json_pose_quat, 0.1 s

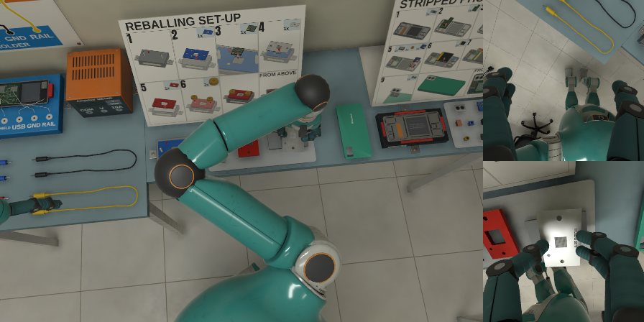R 359 -406 71, 1 -1 -100, -59 -81 0, 35, tips 0 -28 146, 12 24 147, -12 24 147. L 468 194 274, 0 0 -100, 0 -100 0, 126, tips 0 75 145, 12 -74 147, -12 -74 147. Base. Camera 162 -96 987, 23 -16 -96, -58 -81 0
{"right": {"position": [0.359, -0.406, 0.071], "rotation": [0.001, 0.950, -0.311, 0.006], "gripper": 0.035, "thumb": [0.000, -0.028, 0.146], "index": [0.012, 0.024, 0.147], "middle": [-0.012, 0.024, 0.147]}, "left": {"position": [0.468, 0.194, 0.274], "rotation": [0.000, 1.000, 0.000, 0.000], "gripper": 0.126, "thumb": [0.000, 0.075, 0.145], "index": [0.012, -0.074, 0.147], "middle": [-0.012, -0.074, 0.147]}, "base": [0.000, 0.000, 0.000]}

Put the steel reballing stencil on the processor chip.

{"right": {"position": [0.387, -0.358, 0.079], "rotation": [-0.001, 0.906, -0.423, 0.006], "gripper": 0.020, "thumb": [0.000, -0.022, 0.145], "index": [0.012, 0.020, 0.146], "middle": [-0.012, 0.020, 0.146]}}
